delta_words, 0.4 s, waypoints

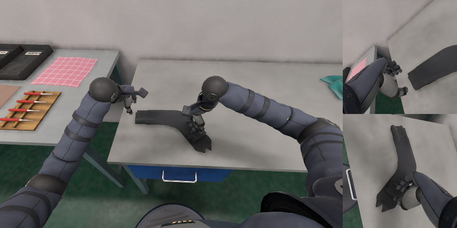R 106 514 321, 27 90 -33, -56 43 71, 21, tips 15 30 124, 22 65 125, 4 67 125, -13 68 123, -28 69 110. L -167 475 414, 0 100 3, -3 3 -100, 46, tips 15 -16 124, 21 -77 125, 4 -78 126, -12 -78 122, -28 -80 110. Base. Head -12 52. Camera 1374, 0 79 62, 100 0 0

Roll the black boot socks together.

R right 26 down 6 near 28 tipaway 15 tipleft 12 open 10t500494501i499504500m500503500r500501499l501503499 L right 0 open 1t500501500i500500500m500499500r500500500l500500500 B500500500 E500500
